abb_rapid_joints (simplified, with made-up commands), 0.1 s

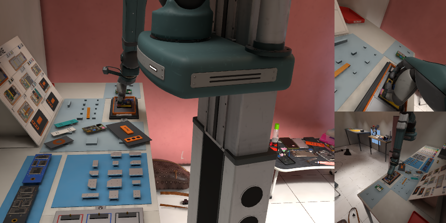R joints 89 70 99 -23 18, 98 -547 15, 19 3 -98, -22 -97 -7, 6, tips 17 31 107, 18 62 108, 6 43 74. Torso joints 803. Base. Camera 355 767 527, -31 -87 -38, -95 32 3
MoveAbsJ [88.6,70.0,98.5,-22.7,18.1], v10, fine, tool0;
g_MoveTo 6.3;
Set_thumb [17.3,31.4,106.6];
Set_index [17.9,62.1,107.7];
Set_middle [6.1,43.4,74.4];
Set_torso [802.9];
Set_base [0.0,0.0,0.0];

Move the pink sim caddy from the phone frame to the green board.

MoveAbsJ [88.7,70.1,98.4,-22.9,18.1], v10, fine, tool0;
g_MoveTo 6.2;
Set_index [17.8,62.3,107.7];
Set_middle [6.1,44.2,74.5];
Set_base [0.1,0.0,0.0];
